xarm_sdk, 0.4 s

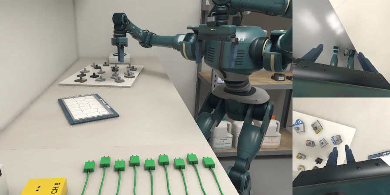R 323 -490 139, 0 0 -100, 47 88 0, 24. L 481 130 226, 0 0 -100, 0 -100 0, 110. Base. Camera 1292 533 391, -72 -62 -31, -66 75 0
right.set_servo_cartesian([322.6, -490.3, 139.3, 179.9, 0.1, 151.7])
right.set_gripper_position(184)
left.set_servo_cartesian([480.7, 129.6, 225.5, 179.9, 0.0, 0.0])
left.set_gripper_position(850)
base.move(0.0, 0.0, 0.0)

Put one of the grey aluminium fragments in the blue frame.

right.set_servo_cartesian([309.8, -512.8, 126.9, 179.8, 0.0, 148.8])
left.set_servo_cartesian([480.6, 129.2, 225.7, 180.0, 0.0, 0.0])
base.move(-0.2, 0.1, 0.0)
